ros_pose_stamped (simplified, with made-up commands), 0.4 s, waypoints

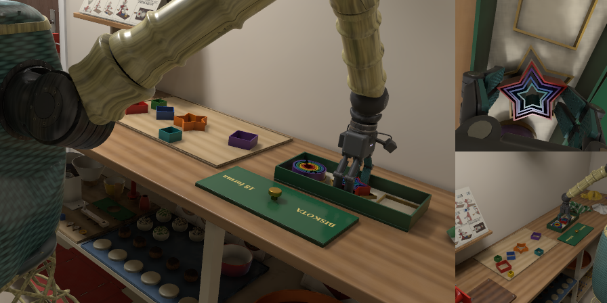R 595 -649 31, 0 0 -100, -98 18 0, 92. Base. Camera -545 -835 533, 84 40 -37, 46 -88 9
pose: {position: {x: 0.5948, y: -0.6493, z: 0.0305}, orientation: {x: -0.640, y: 0.768, z: 0.000, w: 0.001}}
gripper: {position: 0.0915}
base: {forward: 0.0000, left: 0.0000, turn_left: 0.000}

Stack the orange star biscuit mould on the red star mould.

pose: {position: {x: 0.5953, y: -0.6485, z: 0.0529}, orientation: {x: -0.640, y: 0.768, z: -0.001, w: 0.001}}
base: {forward: 0.0002, left: 0.0001, turn_left: 0.000}
